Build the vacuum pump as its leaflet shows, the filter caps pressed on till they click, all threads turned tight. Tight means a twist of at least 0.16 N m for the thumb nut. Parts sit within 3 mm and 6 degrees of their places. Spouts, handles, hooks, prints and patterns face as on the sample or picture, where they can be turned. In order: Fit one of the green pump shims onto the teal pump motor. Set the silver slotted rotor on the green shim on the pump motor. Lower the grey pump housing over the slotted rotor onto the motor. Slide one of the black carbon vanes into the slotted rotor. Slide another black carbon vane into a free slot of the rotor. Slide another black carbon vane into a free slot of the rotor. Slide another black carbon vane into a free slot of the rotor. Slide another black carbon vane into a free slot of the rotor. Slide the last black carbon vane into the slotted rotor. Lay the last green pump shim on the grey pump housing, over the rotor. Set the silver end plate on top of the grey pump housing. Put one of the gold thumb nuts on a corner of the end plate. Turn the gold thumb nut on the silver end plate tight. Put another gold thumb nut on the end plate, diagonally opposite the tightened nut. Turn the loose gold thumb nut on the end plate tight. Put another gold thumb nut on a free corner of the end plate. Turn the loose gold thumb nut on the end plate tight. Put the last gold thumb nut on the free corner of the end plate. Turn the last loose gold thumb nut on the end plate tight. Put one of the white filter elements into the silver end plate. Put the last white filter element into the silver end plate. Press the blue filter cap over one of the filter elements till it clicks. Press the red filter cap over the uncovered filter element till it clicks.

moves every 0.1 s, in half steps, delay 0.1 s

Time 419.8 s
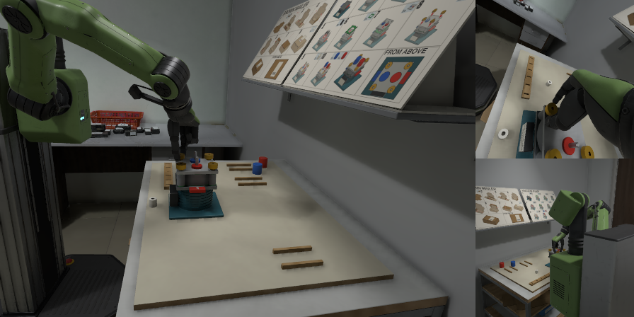C517 R467555435501600500517500599017t515524624i515569625m506544574r490540566e401478407

hold
hold
hold
R483500492505490507500
R474502483511486511500
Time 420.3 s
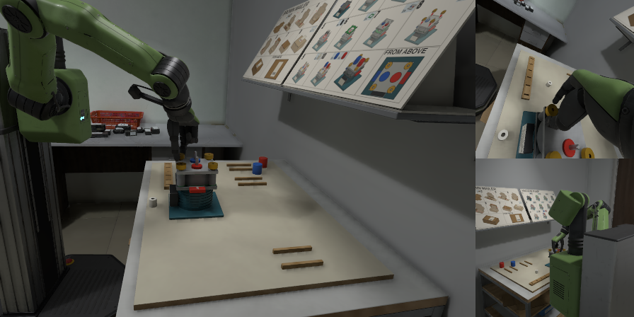C517 R466555435500600500516500599018t515524624i515569625m506544574r490540566e401479407

R502500486502500502500
R535498492491514493500
R541496491489514491500
R534500488493510493500
R519504510494510495500i499496499
